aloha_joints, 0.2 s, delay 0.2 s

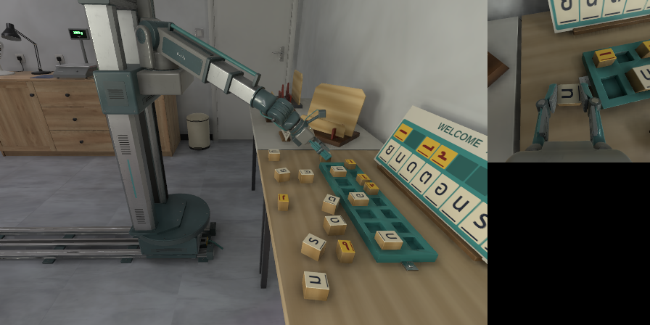R joints 35 69 83 87 43 -27 124, 703 -374 35, 76 -15 -63, -19 -98 0, 39. Torso joints 695. Base. Camera 372 -1203 421, 3 89 -46, 100 -3 1
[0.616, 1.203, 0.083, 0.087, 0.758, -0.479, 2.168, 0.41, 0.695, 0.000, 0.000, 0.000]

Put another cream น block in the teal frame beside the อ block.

[0.628, 1.269, 0.076, 0.079, 0.741, -0.484, 2.219, 0.31, 0.695, 0.000, 0.000, 0.000]
